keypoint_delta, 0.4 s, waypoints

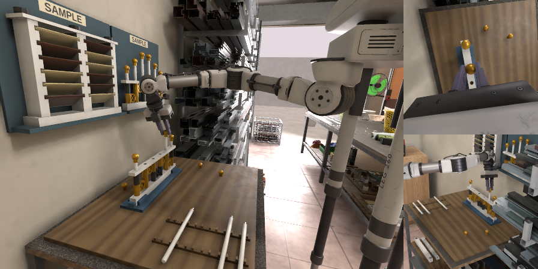R -154 210 886, 24 91 33, 96 -17 -23, 21. Base. Camera 447, 1 24 97, 100 -4 0

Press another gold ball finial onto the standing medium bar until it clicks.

R499501500484503505517497497 B500500500
